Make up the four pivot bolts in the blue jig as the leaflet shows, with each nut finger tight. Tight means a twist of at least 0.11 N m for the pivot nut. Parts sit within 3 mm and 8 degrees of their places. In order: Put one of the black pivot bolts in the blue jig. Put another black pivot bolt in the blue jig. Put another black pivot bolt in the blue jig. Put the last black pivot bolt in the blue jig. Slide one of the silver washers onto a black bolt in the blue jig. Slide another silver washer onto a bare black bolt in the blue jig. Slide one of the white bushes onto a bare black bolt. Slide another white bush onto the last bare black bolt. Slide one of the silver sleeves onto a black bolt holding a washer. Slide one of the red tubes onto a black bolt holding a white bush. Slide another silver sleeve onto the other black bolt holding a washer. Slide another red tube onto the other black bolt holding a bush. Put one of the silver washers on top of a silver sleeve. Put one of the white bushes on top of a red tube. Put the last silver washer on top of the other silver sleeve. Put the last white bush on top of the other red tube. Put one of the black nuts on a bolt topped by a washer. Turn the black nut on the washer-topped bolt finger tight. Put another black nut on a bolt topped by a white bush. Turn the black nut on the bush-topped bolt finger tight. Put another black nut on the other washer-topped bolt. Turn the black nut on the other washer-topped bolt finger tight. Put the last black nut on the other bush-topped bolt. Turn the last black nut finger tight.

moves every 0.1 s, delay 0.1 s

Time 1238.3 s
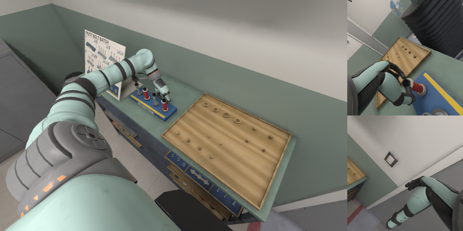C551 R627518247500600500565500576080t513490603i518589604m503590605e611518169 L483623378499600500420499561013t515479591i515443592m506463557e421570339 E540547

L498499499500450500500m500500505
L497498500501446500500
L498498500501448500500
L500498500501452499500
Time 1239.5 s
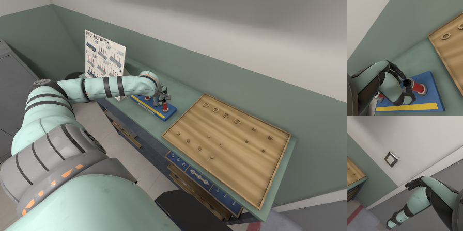C551 R627519247500600500565500576080t513490603i518589604m503590605e611518169 L483623378500600499478499403013t515479591i514443592m506463563e407566331 E540547

hold
Lt499499500i500501500
Lt500495500i501505500
hold
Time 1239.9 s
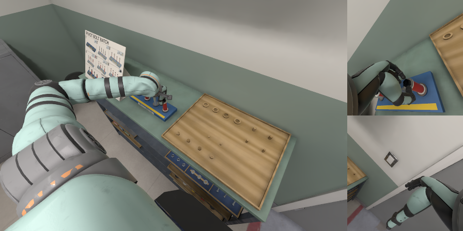C551 R627519247500600500565500576080t513490603i518589604m503590605e611518169 L483623378500600500478500403011t514477591i514444592m506463563e408566331 E540547

Li501505500
Lt500498500i500505500
Lt500502499i500502499
Lt500499498i500503497m500500498
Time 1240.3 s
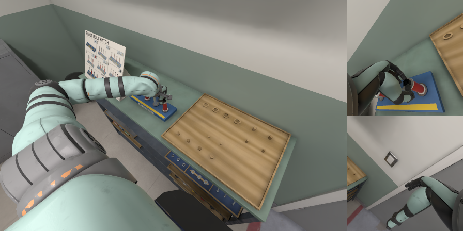C551 R627519247500600500565500576080t513490603i518589604m503590605e611518169 L483623378500600500478500403007t514475591i515448592m506463563e407566331 E540547

Lt500495497i501505496m500500497
hold
L500499499500516500500t501493498i501506498m500500497
L500500498499539500500m500500497
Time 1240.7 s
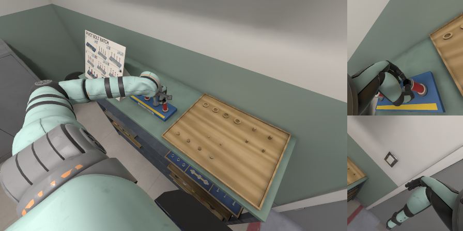C551 R627519247500600500565500576080t513490603i518589604m503590605e611518169 L483623378500600499468499405006t515475590i515449591m506463559e406564330 E540547

L500499498499548500500
L500499499500547499500m500500497
L499499501501545499500
L499499502501544499500
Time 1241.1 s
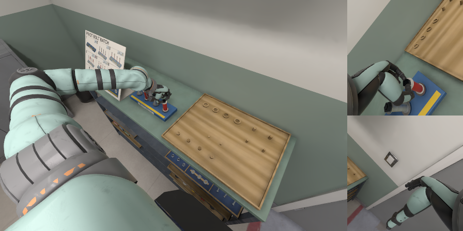C551 R627519247500600500565500576080t513490603i518589604m503590605e611518170 L483623378498600500414498450006t515475590i515449591m506463556e405555331 E540547

L500499500500545499500m500500498
L501499498499548499500
L501498498499552499500
L501499498500555500500m500499498
